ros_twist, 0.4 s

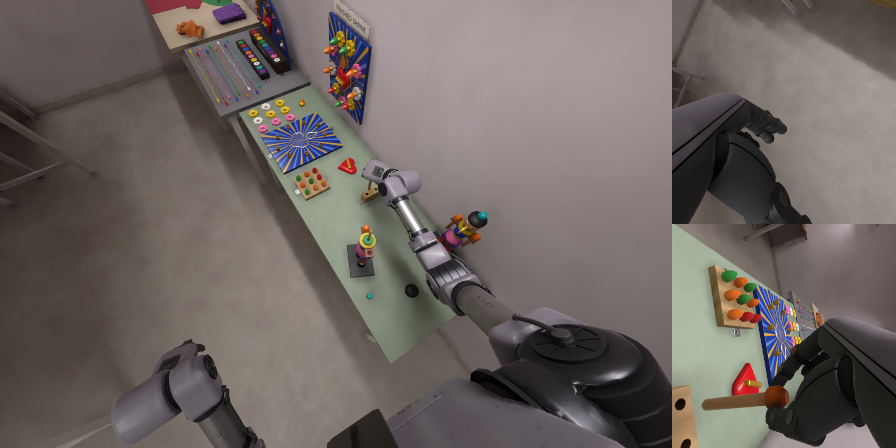R 631 -413 182, 45 -37 -81, 76 63 14, 7, tips 14 30 124, 22 61 125, 5 43 64, -12 41 57, -27 39 52. L 276 329 274, -34 28 -90, -93 1 36, 96, tips 15 12 123, 26 -105 124, 5 -106 125, -16 -106 122, -40 -102 103. Base. Head -28 66. Camera 213 -28 935, 36 -19 -91, -47 -88 0

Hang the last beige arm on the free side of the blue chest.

right_twist: {linear: {x: 0.000, y: 0.000, z: 0.000}, angular: {x: 0.00, y: 0.00, z: 0.00}}
right_gripper: {position: 0.000}
right_thumb: {thumb_x: 0.000, thumb_y: 0.000, thumb_z: 0.000}
right_index: {index_x: 0.000, index_y: 0.000, index_z: 0.000}
right_middle: {middle_x: 0.000, middle_y: 0.003, middle_z: -0.001}
right_ring: {ring_x: -0.001, ring_y: 0.004, ring_z: -0.004}
right_little: {little_x: -0.001, little_y: 0.002, little_z: -0.002}
left_twist: {linear: {x: 0.000, y: 0.000, z: 0.000}, angular: {x: 0.00, y: 0.00, z: 0.00}}
left_gripper: {position: 0.096}
left_thumb: {thumb_x: 0.000, thumb_y: 0.000, thumb_z: 0.000}
left_index: {index_x: 0.000, index_y: 0.000, index_z: 0.000}
left_middle: {middle_x: 0.000, middle_y: 0.000, middle_z: 0.000}
left_ring: {ring_x: 0.000, ring_y: 0.000, ring_z: 0.000}
left_little: {little_x: 0.000, little_y: 0.000, little_z: 0.000}
cmd_vel: {linear: {x: -0.020, y: 0.006}, angular: {z: 0.000}}
head: {pan: 0.00, tilt: 0.00}
